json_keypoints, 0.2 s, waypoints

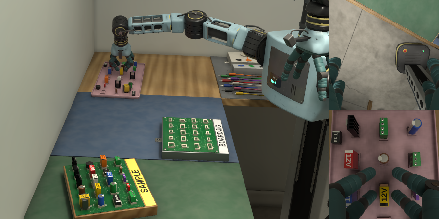R 422 -710 39, -19 -37 -91, -89 46 0, 21, tips 19 -19 131, 19 19 131, -19 19 131, -19 -18 131. L 402 401 355, 0 0 -100, 0 -100 0, 112, tips 19 66 131, 19 -66 131, -19 -66 131, -19 66 131. Base. Camera 1200 1217 755, -42 -81 -40, -90 44 5
{"right": {"points": [445.1, -665.5, 147.7, 440.1, -719.2, 38.6, 403.8, -700.4, 38.7], "thumb": [18.6, -18.6, 131.2], "index": [18.6, 18.5, 130.6], "middle": [-18.6, 18.5, 130.6], "ring": [-18.6, -18.4, 130.7]}, "left": {"points": [402.6, 401.5, 475.2, 402.4, 335.6, 355.2, 402.4, 467.3, 355.2], "thumb": [18.6, 66.1, 131.1], "index": [18.6, -66.1, 131.0], "middle": [-18.6, -66.1, 131.0], "ring": [-18.6, 66.1, 131.0]}, "base": [0.0, 0.0, 0.000]}

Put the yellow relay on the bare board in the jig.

{"right": {"points": [445.2, -665.4, 147.7, 437.5, -717.9, 38.6, 406.6, -701.9, 38.6], "thumb": [18.6, -13.7, 131.2], "index": [18.6, 14.5, 131.6], "middle": [-18.6, 14.5, 131.6], "ring": [-18.6, -14.4, 131.7]}, "left": {"points": [402.7, 401.5, 475.2, 402.5, 335.6, 355.2, 402.5, 467.3, 355.2]}, "base": [-0.1, 0.0, 0.000]}
